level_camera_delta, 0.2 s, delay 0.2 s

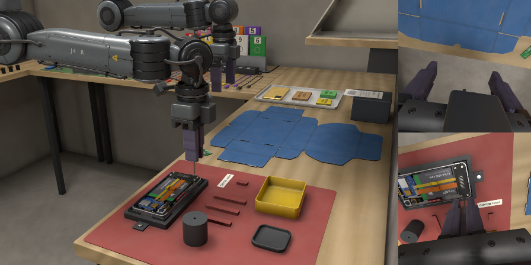R -19 342 731, 0 100 0, 45 0 89, 12. L 66 286 1101, 0 100 0, -45 0 -89, 94. Base. Camera 426, -1 37 93, 100 2 0

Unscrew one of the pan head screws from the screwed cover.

R500502498500533500488
